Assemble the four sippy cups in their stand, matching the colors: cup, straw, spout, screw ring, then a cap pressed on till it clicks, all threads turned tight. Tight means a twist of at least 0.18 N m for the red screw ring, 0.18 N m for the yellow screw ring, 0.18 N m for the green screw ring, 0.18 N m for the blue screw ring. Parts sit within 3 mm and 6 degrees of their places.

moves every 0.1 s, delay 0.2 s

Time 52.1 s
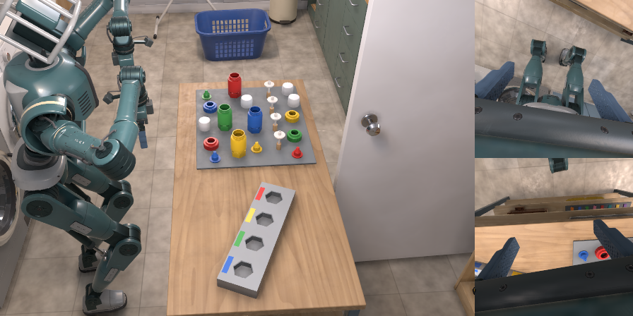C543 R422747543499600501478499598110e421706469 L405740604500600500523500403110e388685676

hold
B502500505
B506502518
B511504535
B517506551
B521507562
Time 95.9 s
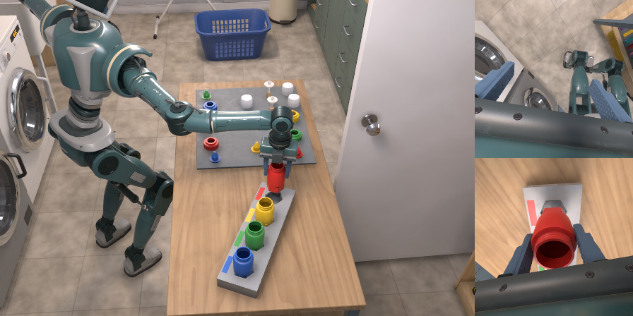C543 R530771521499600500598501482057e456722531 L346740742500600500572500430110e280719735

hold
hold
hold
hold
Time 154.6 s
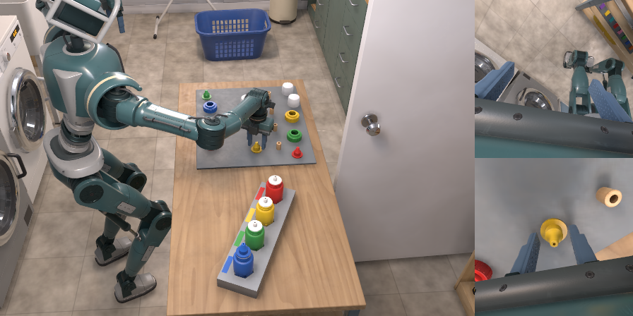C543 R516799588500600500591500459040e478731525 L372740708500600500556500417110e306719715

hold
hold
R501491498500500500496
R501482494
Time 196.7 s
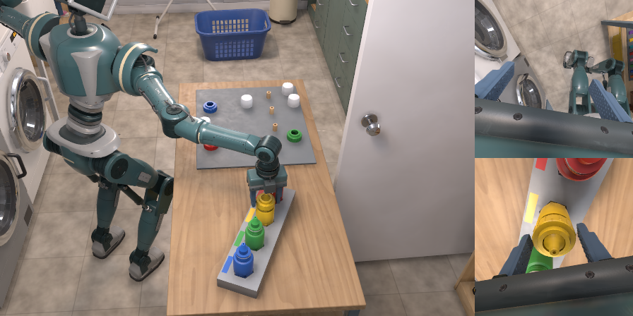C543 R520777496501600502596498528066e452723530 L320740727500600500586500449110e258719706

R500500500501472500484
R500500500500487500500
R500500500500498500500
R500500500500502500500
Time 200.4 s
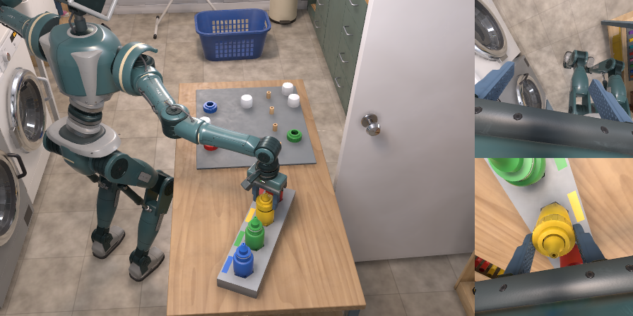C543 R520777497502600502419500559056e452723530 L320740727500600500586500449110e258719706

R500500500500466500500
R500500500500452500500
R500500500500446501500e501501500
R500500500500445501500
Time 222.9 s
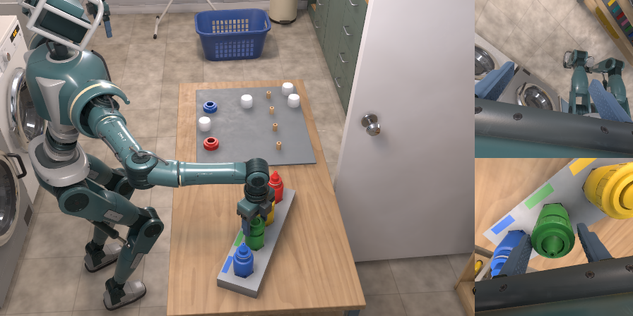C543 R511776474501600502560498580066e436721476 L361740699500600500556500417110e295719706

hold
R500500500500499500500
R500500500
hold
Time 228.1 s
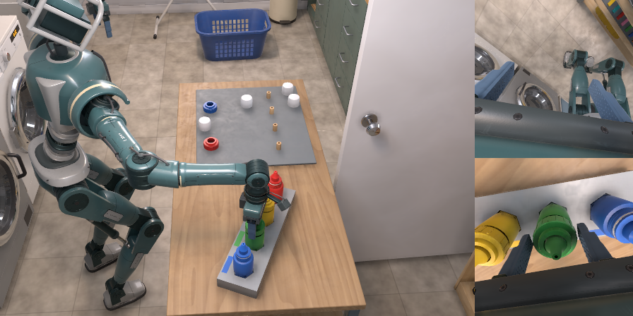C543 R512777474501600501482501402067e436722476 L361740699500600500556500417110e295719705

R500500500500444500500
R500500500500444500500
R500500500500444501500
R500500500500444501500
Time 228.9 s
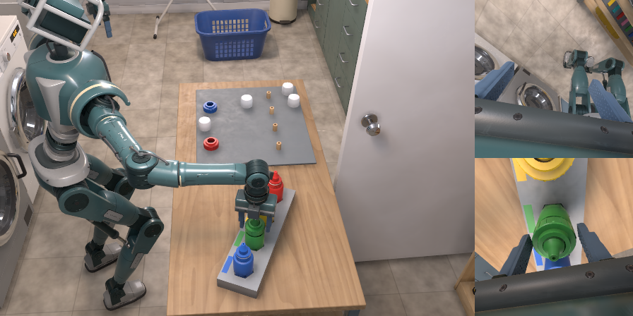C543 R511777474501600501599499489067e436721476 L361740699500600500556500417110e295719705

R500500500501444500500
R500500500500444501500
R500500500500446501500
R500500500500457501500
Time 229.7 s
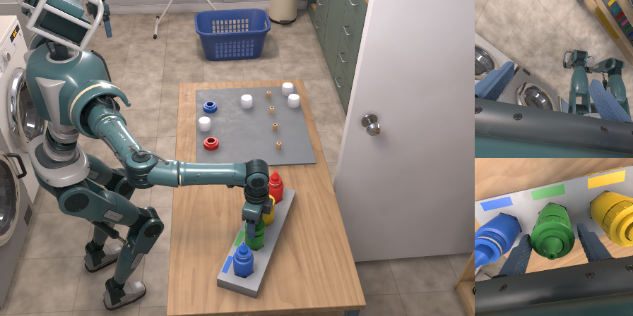C543 R512777474501600501530499595067e436721476 L361740699500600500556500417110e295719705

hold
R500500500500502500484
R500500500500504500500
hold
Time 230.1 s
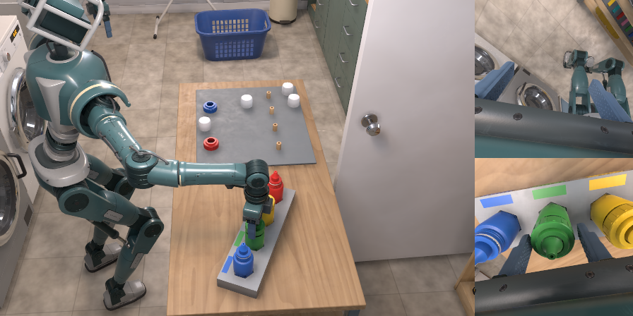C543 R512777474501600501529499596065e436721476 L361740699500600500556500417110e295719705

hold
hold
hold
R500500500500512500490
R500500500500525500500
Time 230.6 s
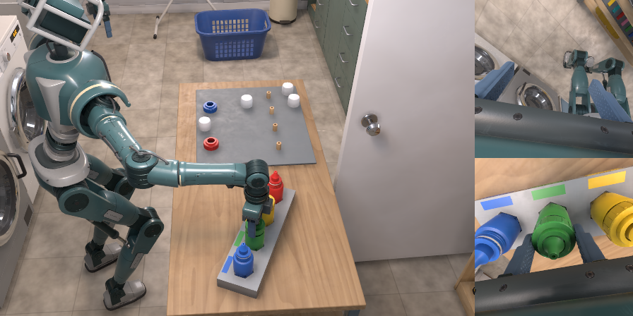C543 R512777473501600501532499595056e436721476 L361740699500600500556500417110e295719705

R500500500500539500500
R500500500500547499500
R500500500500552499500
R500500500500553499500
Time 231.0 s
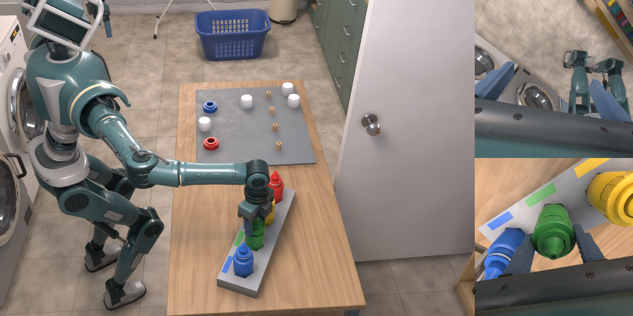C543 R512777473501600501568499573056e436721476 L361740699500600500556500417110e295719705

R500500500500553500500
R500500500500552499500
R500500500500553499500
R500500500500553499500
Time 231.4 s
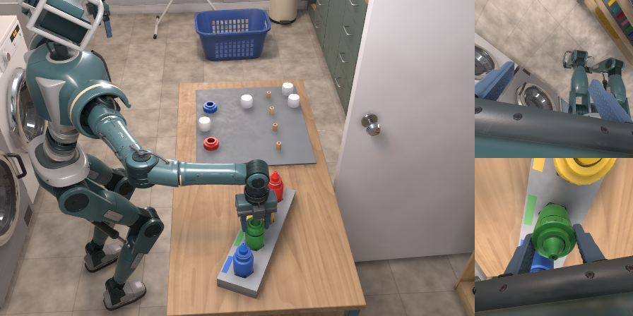C543 R512777473501600501600499506056e436721476 L361740699500600500556500417110e295719705

R500500500500553500500
R500500500500553499500
R500500501500553499500
R500500501500552499500
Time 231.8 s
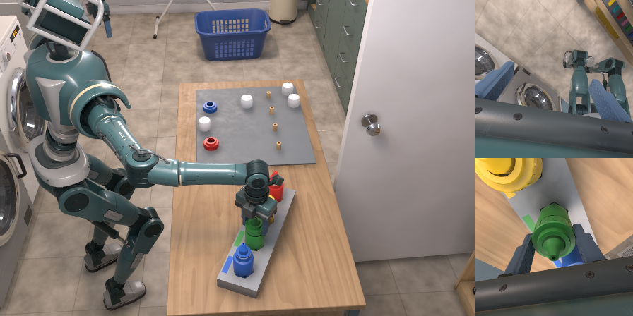C543 R512777473501600501576500435056e436720476 L361740699500600500556500417110e295719705

R500500500500552499500
R500500500500553499500
R501500500500553500500e501504500
R501500500500551500500
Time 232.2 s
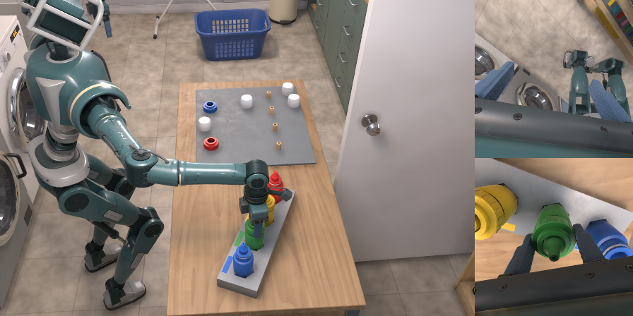C543 R511778473501600501510501400056e436720476 L361740699500600500556500417110e295719705

R500500500500542499500
R500500500500532499500
R500500500500521499500
R500500500500513500500
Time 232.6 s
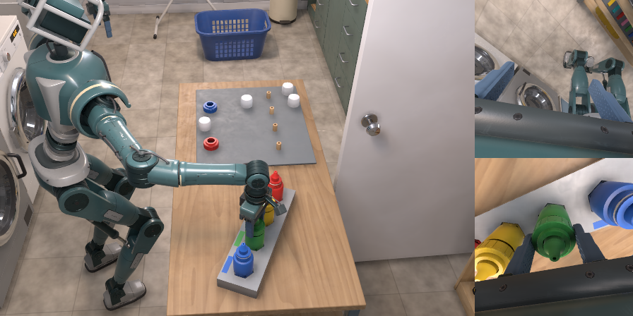C543 R511778473501600501446502416056e436721476 L361740699500600500556500417110e295719705

R500500500500510500500
R500500500500509500500
R500500500500509500500
R500500500500510500500
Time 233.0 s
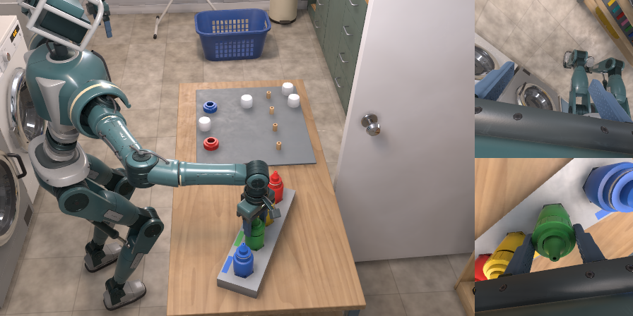C543 R511778473501600501430501429056e436720476 L361740699500600500556500417110e295719705

R500500500500510500500
R500500500500510500500
R500500500500498500500
hold
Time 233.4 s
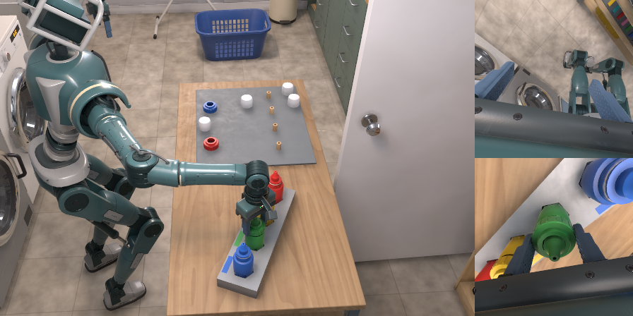C543 R511778473501600502422501437056e436720476 L361740699500600500556500417110e295719705

hold
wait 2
R500500500500499500513
hold
hold
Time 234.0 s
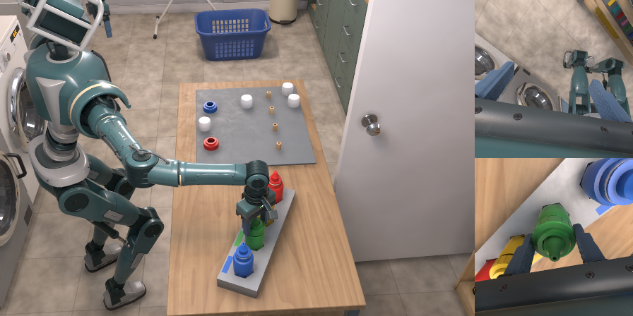C543 R512778473501600502424502435056e436720476 L361740699500600500556500417110e295719705

hold
R500496500
R500487500
R500476501500497500512
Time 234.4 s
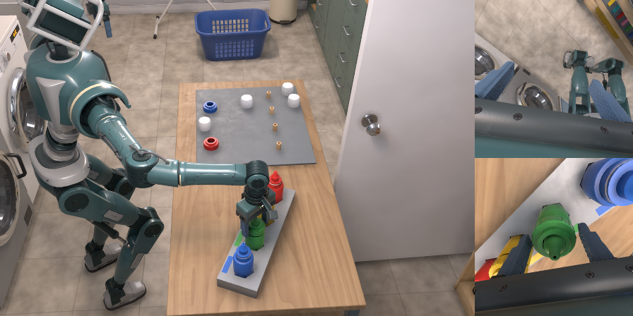C543 R512778473501600502425502434069e436720476 L361740699500600500556500417110e295719705

R500466502500490500500
R498465508500483501500
R496473519500481501500
R493483533500480501500
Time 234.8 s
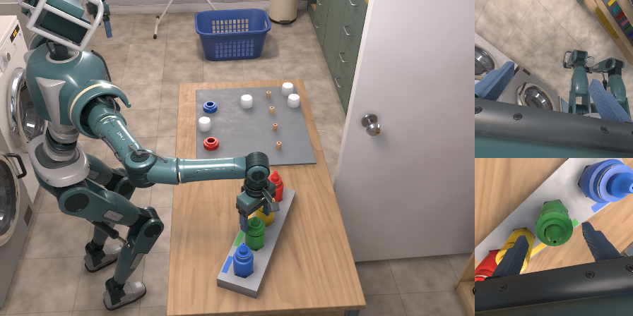C543 R511768474501600502429502430081e436720476 L361740699500600500556500417110e295719705

R490493545500480500500
R488499552500481500500
R487501554500481500500
R487502555501481501500
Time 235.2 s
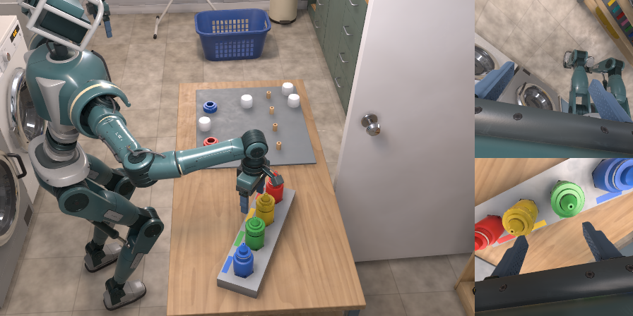C543 R509760486500600501452501412081e435719476 L361740699500600500556500417110e295719705

R486502556501481501500
R487504555501481501500
R487507555500480500500
R487510555500480500500
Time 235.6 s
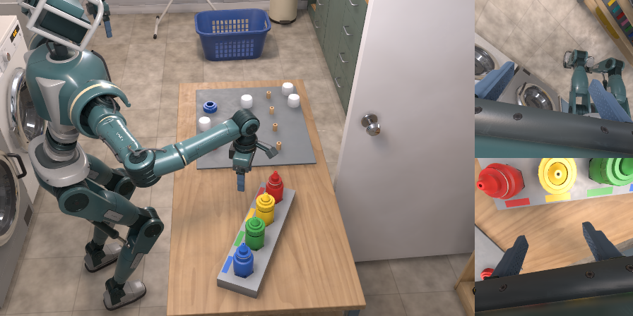C543 R503761510500600501478501402081e437720476 L361740699500600500556500417110e295719705

R487511554501481500500
R488511554501481501500
R487511554501481501500e524516523
R487511555500481500500
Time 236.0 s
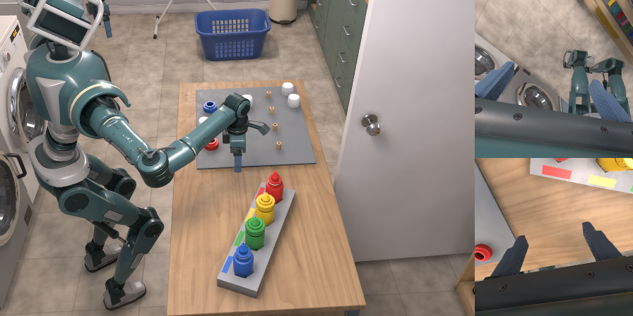C543 R497764533500600500507500400081e444726482 L361740699500600500556500417110e295719705

R487511554500481500500
R487512554501480500500
R487511554501480500500
R487511554500481500500e521511538
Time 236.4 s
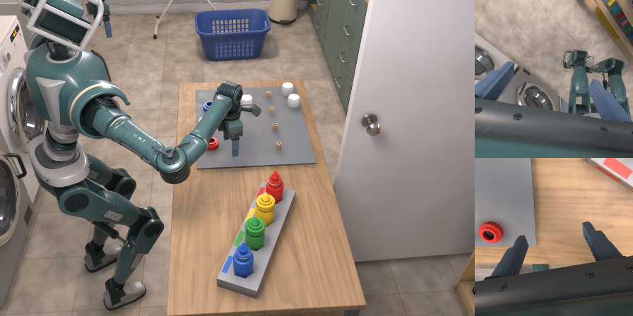C543 R492769556499600500535500406081e455733493 L361740699500600500556500417110e295719705

R487512554500481500500e520505541
R487511554501481500500e518500541
R487511554501481500500e516500544
R487511554500481500500
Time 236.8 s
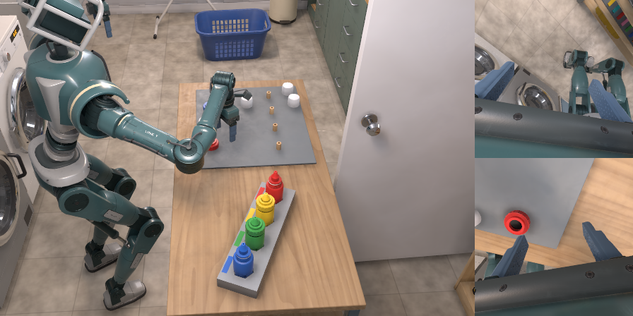C543 R486773579499600500560500420081e464738509 L361740699500600500556500417110e295719705

R487511554500480500500
R487512554501480500500
R487511554501481500500
R487511554500481500500
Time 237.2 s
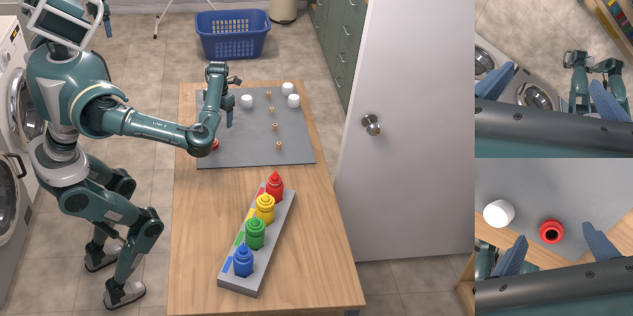C543 R481778601499600499580500441081e470740529 L361740699500600500556500417110e295719705

R487511554500481500500
R487511553501481500500
R487511553501480500500
R488512550500480500500
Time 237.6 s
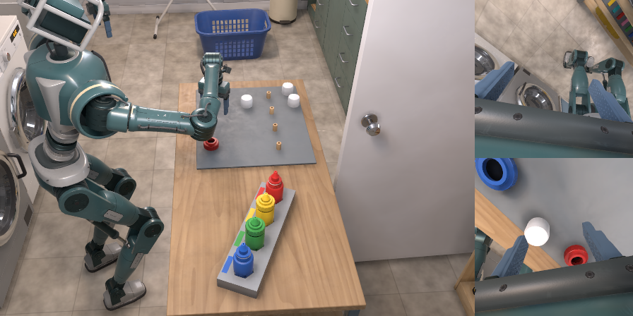C543 R475783624499600499594500466081e470742551 L361740699500600500556500417110e295719705

R489513543500481500500
R492513532501481500500
R496510520501481500500
R498507511501484500500
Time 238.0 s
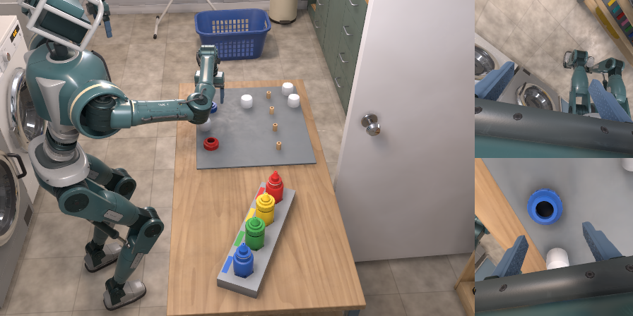C543 R470788645499600499600501494081e464741571 L361740699500600500556500417110e295719705

hold
R500501501500498500500
hold
hold
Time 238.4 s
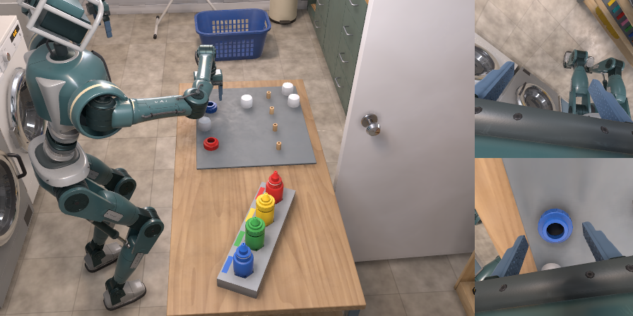C543 R469791651500600500599500515081e462741576 L361740699500600500556500417110e295719705

R501506499 Le498496499
R501513498
R502519498
R502522498500500499483
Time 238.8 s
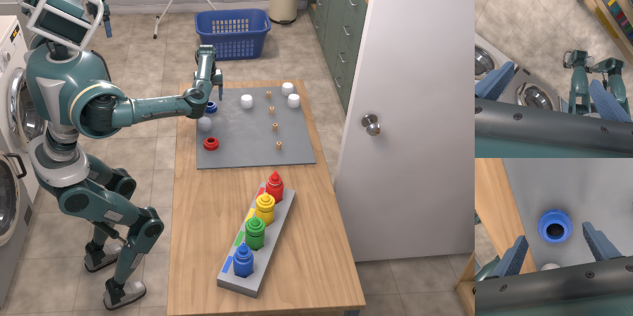C543 R469792651500600500599501515081e462741576 L361740699500600500556500417110e295718705

R501517499
R500512499500500500469
hold
hold
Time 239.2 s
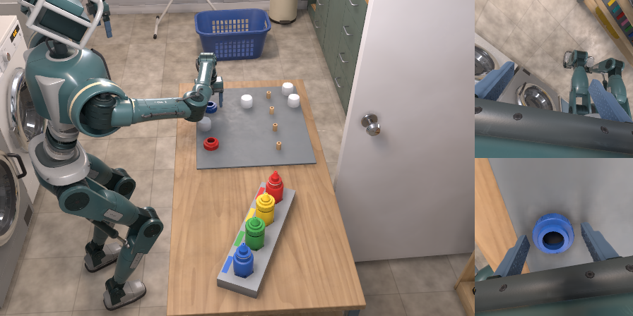C543 R470800651500600500599500515072e461744576 L361740699500600500556500417110e295718705

R500499500
hold
hold
R500499500500500500490
R500498500
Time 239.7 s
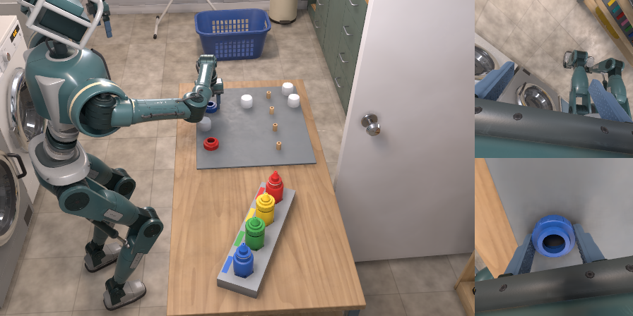C543 R470801650500600500599500515056e461745576 L361740699500600500556500417110e295718705

R500491499500498500500
R501482496500496500500
R502472489500495500500
R504467479500496500500
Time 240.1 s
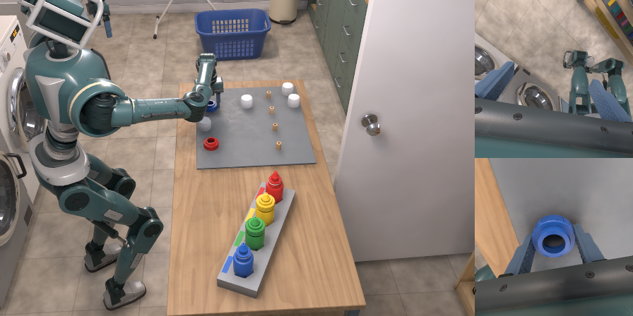C543 R470798650500600500599500517055e461744575 L361740699500600500556500417110e295718705

R506470466500496500500
R508477455500495501500
R509484448500495501500
R509488446499495500500
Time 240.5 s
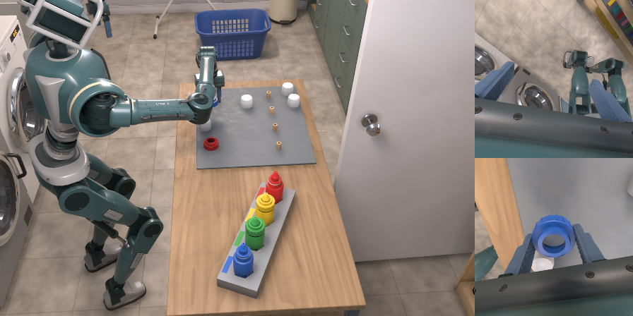C543 R472786639501600500597499524055e466739566 L361740699500600500556500417110e295718705

R509491445499495500500
R509491445499496501500
R509491445499496501500
R509491445499495501500
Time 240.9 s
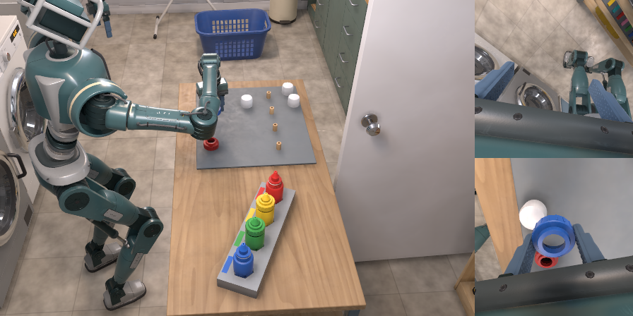C543 R475781616501600500595499531055e471737544 L361740699500600500556500417110e295718705

R510490446500495500500
R509490446500495500500
R509490445499495500500
R509491445499496501500
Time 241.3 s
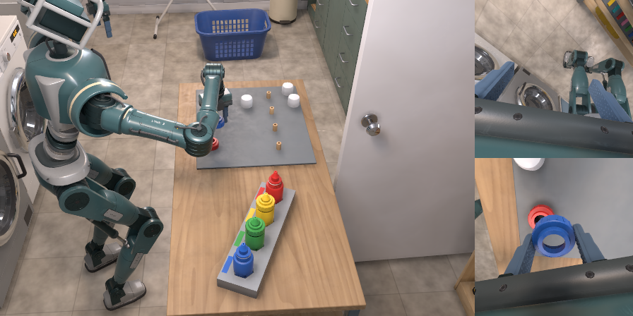C543 R479777593501600501593499537055e469735522 L361740699500600500556500417110e295718705

R510491446499496501500
R510490446499495500500
R509490445499495500500
R509490445500495500500
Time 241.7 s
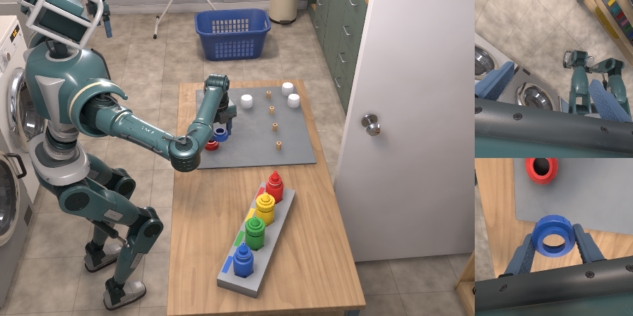C543 R483773570500600500590500543055e461731502 L361740699500600500556500417110e295718705

R509491445500495501500
R509490446499496500500
R509490446499496500500
R509490445499495500500
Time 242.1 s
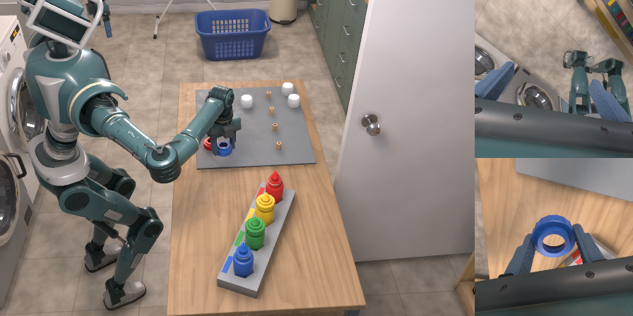C543 R487769547500600501587500550055e448725485 L361740699500600500556500417110e295718705

R509491445499495501500
R509490446499495501500
R509490446500495500500
R509490445500495500500e481496490
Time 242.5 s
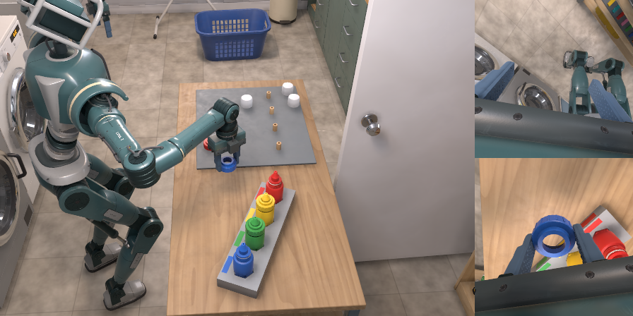C543 R491765524500600500583500556055e435720476 L361740699500600500556500417110e295718705

R509491445499496500500
R509491446499496500500
R509492446499495501500
R509495445499495501500
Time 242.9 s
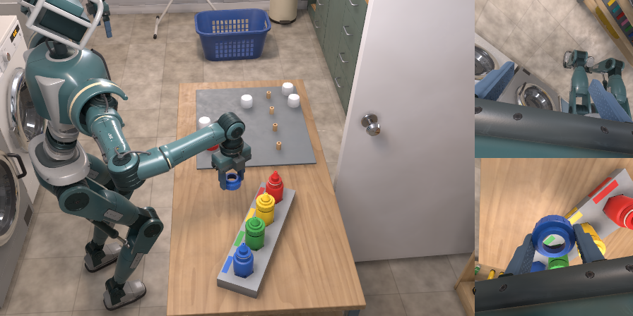C543 R495761501500600500579499561055e427718471 L361740698500600500556500417110e295718705

R509498445500495500500
R509499445500495500500
R509499445499495500500
R510500447499495500500e513506505
